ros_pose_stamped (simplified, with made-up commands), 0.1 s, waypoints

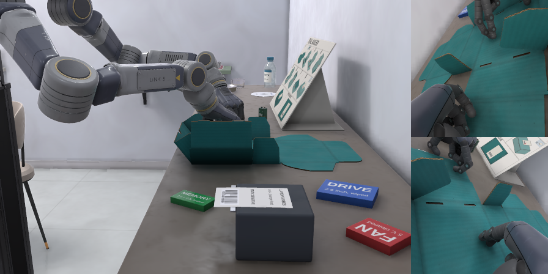R 530 -24 15, -1 5 -100, 67 74 3, 96, tips 15 -10 122, 23 106 124, 6 107 125, -10 40 66, -22 39 60. L 540 231 -1, 5 -6 -100, -60 79 -8, 30, tips 15 -16 107, 16 -78 107, 6 -44 74, -10 -40 66, -22 -39 60. Base. Camera 590 -1119 342, -8 96 -26, 100 8 -1
right_pose: {position: {x: 0.5299, y: -0.0236, z: 0.0155}, orientation: {x: -0.357, y: -0.934, z: -0.023, w: 0.012}}
right_gripper: {position: 0.0960}
right_thumb: {thumb_x: 0.0154, thumb_y: -0.0104, thumb_z: 0.1222}
right_index: {index_x: 0.0235, index_y: 0.1061, index_z: 0.1242}
right_middle: {middle_x: 0.0059, middle_y: 0.1065, middle_z: 0.1254}
right_ring: {ring_x: -0.0101, ring_y: 0.0400, ring_z: 0.0658}
right_little: {little_x: -0.0216, little_y: 0.0386, little_z: 0.0599}
left_pose: {position: {x: 0.5403, y: 0.2311, z: -0.0015}, orientation: {x: -0.320, y: 0.947, z: -0.037, w: 0.015}}
left_gripper: {position: 0.0300}
left_thumb: {thumb_x: 0.0149, thumb_y: -0.0157, thumb_z: 0.1069}
left_index: {index_x: 0.0164, index_y: -0.0779, index_z: 0.1074}
left_middle: {middle_x: 0.0060, middle_y: -0.0437, middle_z: 0.0742}
left_ring: {ring_x: -0.0096, ring_y: -0.0403, ring_z: 0.0657}
left_little: {little_x: -0.0216, little_y: -0.0389, little_z: 0.0595}
base: {forward: 0.0000, left: 0.0000, turn_left: 0.000}

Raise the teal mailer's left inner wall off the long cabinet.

right_pose: {position: {x: 0.5261, y: -0.0236, z: 0.0010}, orientation: {x: -0.357, y: -0.934, z: -0.017, w: 0.022}}
right_thumb: {thumb_x: 0.0183, thumb_y: -0.0081, thumb_z: 0.1226}
right_index: {index_x: 0.0234, index_y: 0.1061, index_z: 0.1243}
right_middle: {middle_x: 0.0062, middle_y: 0.1066, middle_z: 0.1267}
right_ring: {ring_x: -0.0102, ring_y: 0.0400, ring_z: 0.0658}
right_little: {little_x: -0.0213, little_y: 0.0386, little_z: 0.0599}
left_pose: {position: {x: 0.5416, y: 0.2250, z: -0.0017}, orientation: {x: -0.319, y: 0.947, z: -0.042, w: 0.013}}
left_gripper: {position: 0.0295}
left_thumb: {thumb_x: 0.0163, thumb_y: -0.0161, thumb_z: 0.1067}
left_index: {index_x: 0.0164, index_y: -0.0780, index_z: 0.1074}
left_ring: {ring_x: -0.0097, ring_y: -0.0404, ring_z: 0.0652}
left_little: {little_x: -0.0213, little_y: -0.0389, little_z: 0.0592}
base: {forward: 0.0004, left: -0.0006, turn_left: 0.000}
